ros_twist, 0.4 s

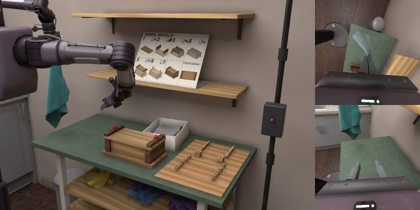R 501 -169 1102, 25 78 -57, 97 -22 11, 43. L 486 161 1353, 13 0 -99, 98 17 13, 3. Base. Camera -702 -1145 1588, 84 46 -30, 48 -88 0

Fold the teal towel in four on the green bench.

right_twist: {linear: {x: 0.000, y: 0.000, z: 0.000}, angular: {x: 0.00, y: 0.00, z: 0.00}}
right_gripper: {position: 0.043}
left_twist: {linear: {x: 0.000, y: 0.000, z: 0.000}, angular: {x: 0.00, y: 0.00, z: 0.00}}
left_gripper: {position: 0.000}
cmd_vel: {linear: {x: 0.000, y: 0.000}, angular: {z: 0.000}}
